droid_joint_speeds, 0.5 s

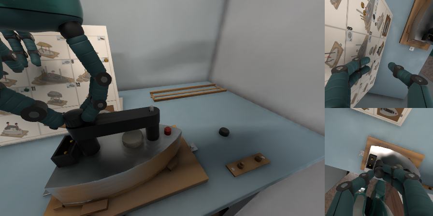R joints 116 24 -88 103 -76 74 -21, 328 88 148, -1 1 -100, 51 -86 -1, 16, tips 0 -18 145, 12 16 146, -12 15 146. L joints 106 71 -88 101 -75 83 -109, 476 242 191, 0 0 -100, -93 -36 -1, 40, tips 0 30 146, 12 -27 146, -12 -28 147. Torso joints 473. Base. Head -8 32. Camera 196 -12 227, 84 -12 -53, -14 -99 0

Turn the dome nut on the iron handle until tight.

[0.18, 0.00, -0.19, -0.01, 0.15, -0.17, 2.00, 0.99, 0.000, 0.000, 0.000, 0.000, 0.000, 0.000, 0.000, 0.000, 0.000, 0.01, 0.00, 0.00, 0.00, 0.00, 0.00, 0.00, 0.68, 0.000, 0.000, 0.000, 0.000, 0.000, 0.000, 0.000, 0.000, 0.000, -0.002, 0.000, 0.000, 0.000, 0.00, 0.00]
